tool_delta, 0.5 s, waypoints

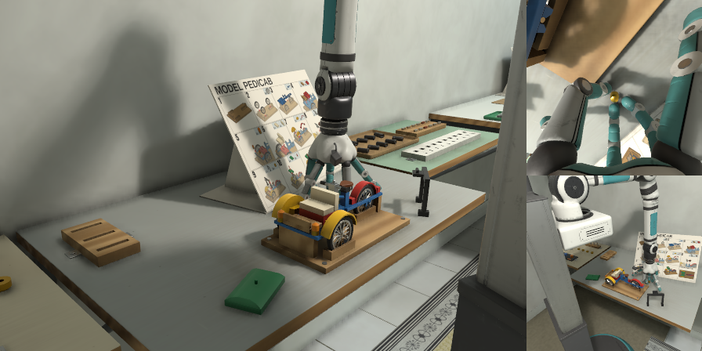R 152 373 973, 0 100 0, -52 0 85, 25, tips 0 -20 146, 113 -36 129, 12 17 146, -12 17 146, -110 -36 132. Base. Camera 388, 0 31 95, 100 0 0

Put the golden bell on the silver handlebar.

R499501500500500500486t500508500i500500500m496494500r505494500l496498496 B501500500
